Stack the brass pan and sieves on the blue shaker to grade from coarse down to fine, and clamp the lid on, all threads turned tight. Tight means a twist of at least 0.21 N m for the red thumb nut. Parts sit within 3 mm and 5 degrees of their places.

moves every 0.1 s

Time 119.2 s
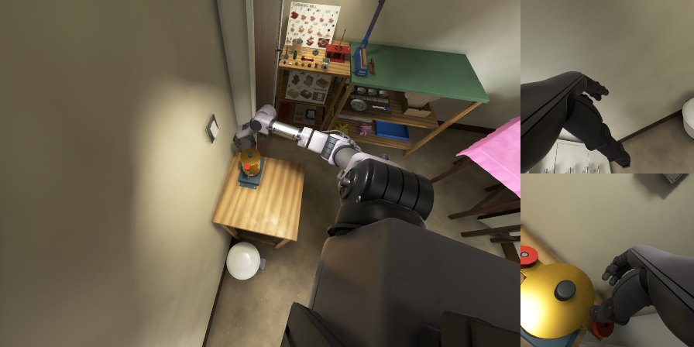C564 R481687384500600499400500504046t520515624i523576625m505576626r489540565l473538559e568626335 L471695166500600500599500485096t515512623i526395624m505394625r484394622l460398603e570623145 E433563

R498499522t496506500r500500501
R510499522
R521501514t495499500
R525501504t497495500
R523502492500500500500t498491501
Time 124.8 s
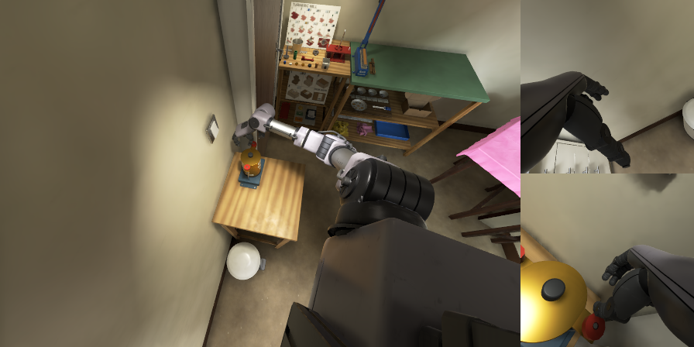C564 R480687388500600500400500504040t516521624i523576625m505576626r489540566l473538560e565627335 L471696166500600500599500485096t515512623i526395624m505394625r484394622l460398603e570623145 E433563

R515500517t497500500
R522501508t498497500
R523501498t498493501
R519502486t500490502
R509502478t502489502
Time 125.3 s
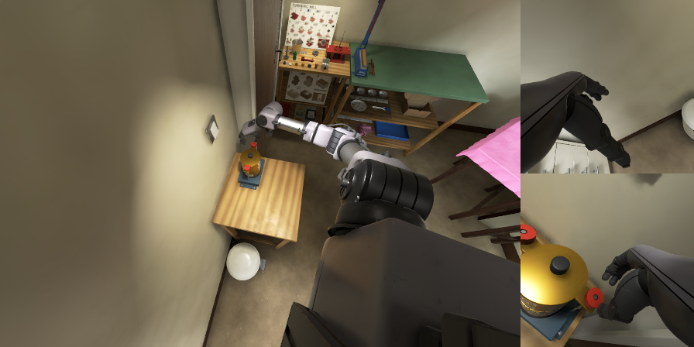C564 R489687389500600501400500503043t509518624i523576625m505576626r489540566l473538560e572621338 L471696167500600500599500485096t515512623i526395624m505394625r484394622l460398603e570623144 E433563

R498503475t506492501
R487501482t507497500
R479500491t506501500
R478499502t503503500
R481500513t501505500
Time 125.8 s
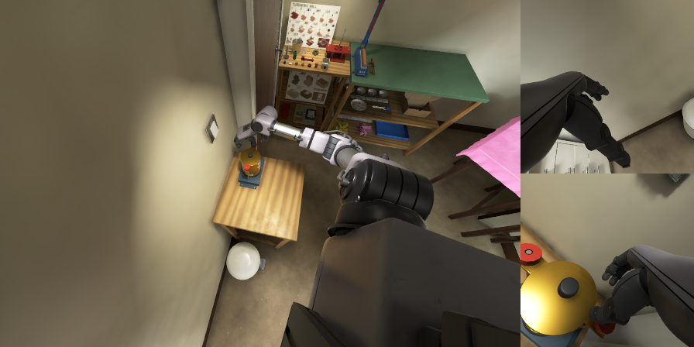C564 R482688383500600500400500504050t519511625i523576625m505576626r489540566l473538560e570626335 L471696166500600500599500485096t515512623i526395624m505394625r484394622l460398603e570623145 E433563

R491500520t499506499
R503499523t496506499
R517499521
R528500516t493497500
R531502503t492492501
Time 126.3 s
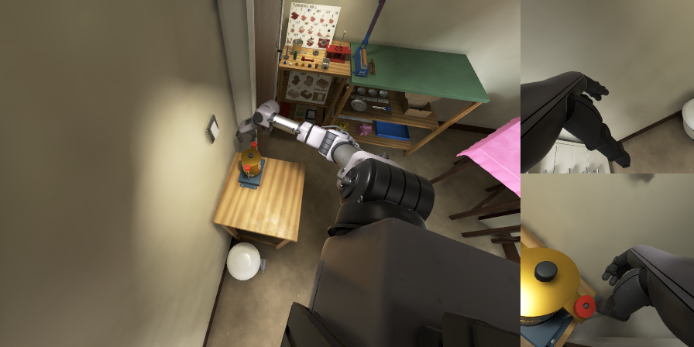C564 R487687392500600500400500504036t516525623i523576625m505576626r489540566l473538560e566624338 L471696167500600500599500485096t515512623i526395624m505394625r484394622l460398603e570623144 E433563

R529502485t494487502
R518500479500491500500t497491501
R508499488500476500500t501498501
R502499497500464500500
R499499500499460500500t503502500
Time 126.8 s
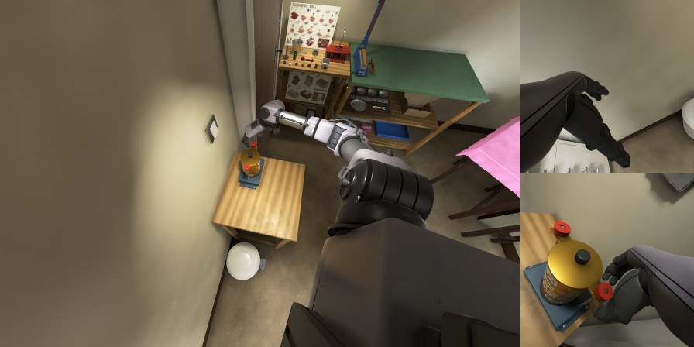C564 R493688387500600501405501469045t514516625i523576625m505576626r489540566l473538560e572618341 L471696166500600500599500485096t515512623i526395624m505394625r484394622l460398603e570623144 E433563

R499500500499458500500
R499500500499458500500
R499499499499467500500
R498499498499482500500
R500500499500495499500
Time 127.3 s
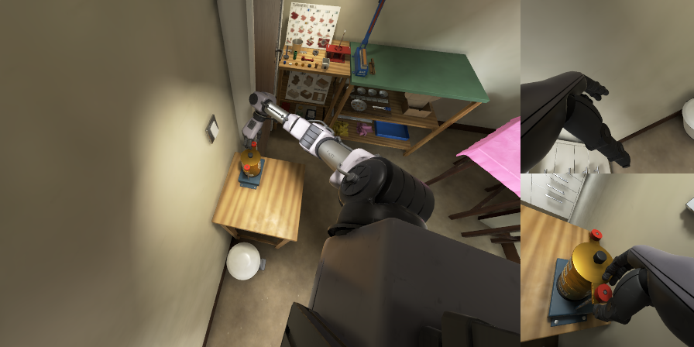C564 R493687386499600500433499426044t515517624i523576625m505576626r489540566l473538560e550621342 L471696166500600500599500485096t515512623i526395624m505394625r484394622l460398603e570623145 E433563

hold
hold
hold
R500501500t500502500i500499500m500498500
R500502500t500505500i500495500m500495500
Rm500495500
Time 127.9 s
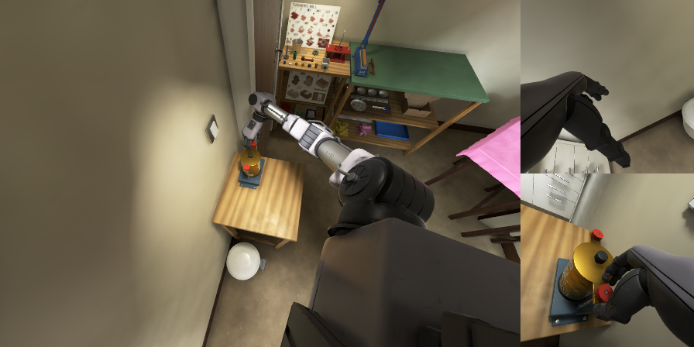C564 R493688386500600500433500426041t515519624i523575625m505574626r489540566l473538560e549621341 L471696166500600500599500485096t515512623i526395624m505394625r484394622l460398603e570623145 E433563

Rt500505500i500495500m500494500
Rt500504500i500496500m500494500
Rt500504500i500496500m500494500
Rt500504500i500496500m500494500
Rt500504500i500496500m500494500
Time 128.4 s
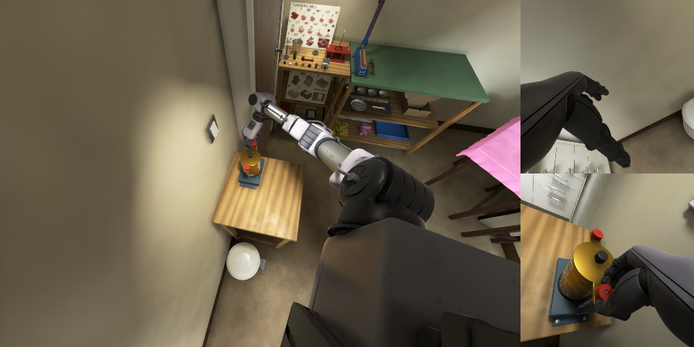C564 R493688386500600500433500426027t515525625i522568625m505565626r489540566l473538560e549621341 L471696166500600500599500485096t515512623i526395624m505394625r484394622l460398603e570623145 E433563

Rt499500500i500496500m500494500
R500500500500502500500t500499500i500495500m500500499
R500501501500513500500i500495500
R501501501500524500500t500503500i500500499m500497499
R501500500500530500500t501518496i499493498m500490497r500500499l500500499
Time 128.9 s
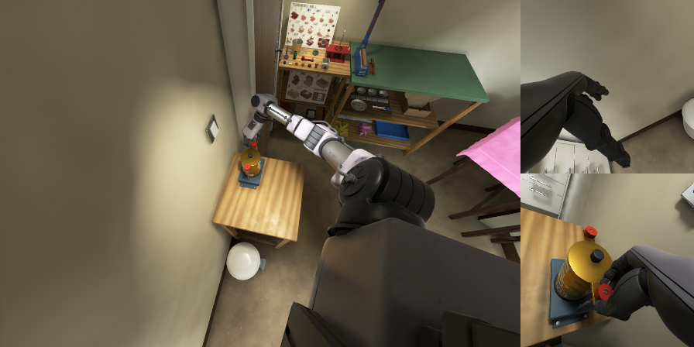C564 R493688386500600500421500438025t515524625i522564626m505564625r489540566l473538560e556622341 L471696166500600500599500485096t515512623i526395624m505394625r484394622l460398603e570623144 E433563

R500500500500532500500t503532489i499486495m500483493r500500497l500500497
R500500500500533500500t505540482i498480493m500478489
R501500501500532501500m500478489r500500497
R501500501501532501500m500477488r500500497l500500498
R501500502501532500500l500500498
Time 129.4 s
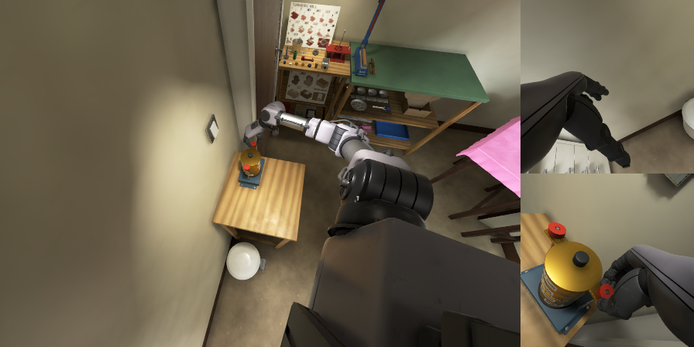C564 R493688386500600500401500489020t513528624i522562625m505564626r489540562l473538556e575618340 L471696166500600500599500485096t515512623i526395624m505394625r484394622l460398603e570623144 E433563

R501499502500533500500t507538482m500476488r500500497l500500498
R501499501500532500500i498481492r500501497l500500498
R501500501501532500500
R501500501501533500500t508538483r500501498l500501498
R501499502501533500500
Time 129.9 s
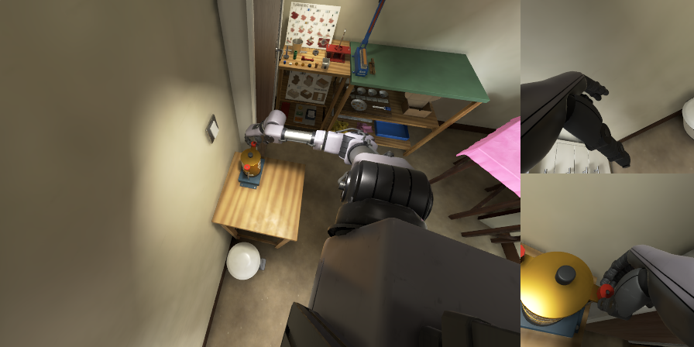C564 R492688386500600500410500544019t512529624i522562625m505564626r488541558l473538553e582622333 L471696166500600500599500485096t515512623i526395624m505394625r484394622l460398603e570623145 E433563

R502500502501533500500t510538483r500501498l500501498
R502500501500533499500
R502499501500531499500
R503499501500521499500t511538482m500475487r500501499l500501499
hold
